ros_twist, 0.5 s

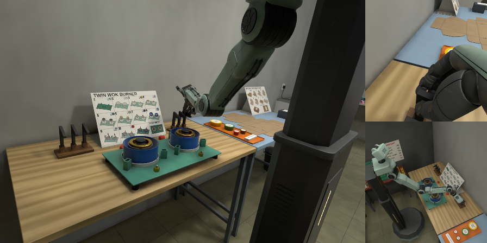R 771 -389 122, 51 -2 -86, 0 -100 3, 8, tips 19 41 149, 31 68 150, 8 69 150, -13 49 79. Base. Camera -247 589 503, 70 -65 -30, -66 -75 10

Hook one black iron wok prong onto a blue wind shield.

twist: {linear: {x: 0.000, y: 0.000, z: 0.021}, angular: {x: 0.00, y: 0.00, z: 0.00}}
gripper: {position: 0.000}
thumb: {thumb_x: 0.002, thumb_y: 0.019, thumb_z: -0.009}
index: {index_x: -0.001, index_y: -0.009, index_z: -0.003}
middle: {middle_x: 0.000, middle_y: -0.010, middle_z: -0.004}
ring: {ring_x: 0.000, ring_y: 0.000, ring_z: -0.009}
cmd_vel: {linear: {x: 0.000, y: 0.000}, angular: {z: 0.000}}
